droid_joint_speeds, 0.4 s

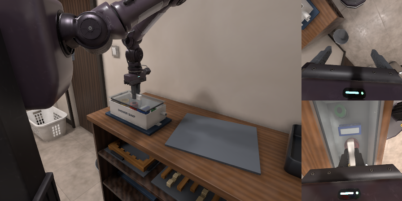R joints -18 121 -2 129 -55 9 95, 344 -358 128, 0 0 -100, -66 76 0, 15. L joints 127 8 -115 81 -78 39 159, 512 23 303, 0 0 -100, 0 100 0, 110. Torso joints 791. Base. Camera -477 -309 442, 91 -14 -38, -15 -99 0

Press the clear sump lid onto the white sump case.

[-0.22, -0.01, 0.08, -0.05, 0.06, -0.10, 0.00, 1.00, 0.00, 0.00, 0.00, 0.00, 0.00, 0.00, 0.00, 0.00, 0.000, 0.000, 0.000, 0.000]
